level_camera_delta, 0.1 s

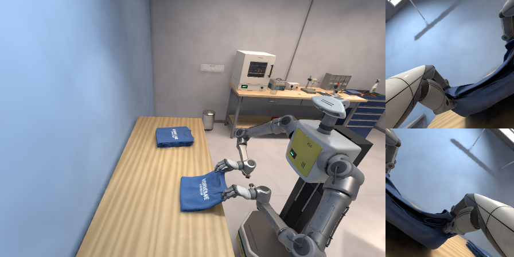R 238 856 903, -79 61 -5, -61 -79 -4, 1, tips 17 44 136, 26 61 137, 7 61 137, -11 53 132. L 251 857 696, -79 61 -5, 61 79 4, 4, tips 16 -36 135, 26 -55 136, 8 -57 136, -11 -53 133. Base. Camera 963, 4 50 86, 100 -7 0

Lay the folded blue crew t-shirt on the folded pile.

R498497500500500499499t505539481i495478490m498485493r500498499 L498497500500500499496t505462483i493520490m498511495r500502499 B500500500
